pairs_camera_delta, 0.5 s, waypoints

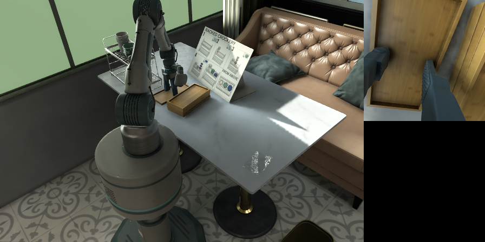R -41 -159 1748, 14 83 54, 62 35 -70, 60. Base. Camera 1717, -7 -78 -62

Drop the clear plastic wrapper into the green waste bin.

position x=+2 y=+5 z=+1 rotation rx=-0.2 ry=+0.2 rz=-0.1 grip=+17 | base forward=+0 left=+0 turn_left=+0.0
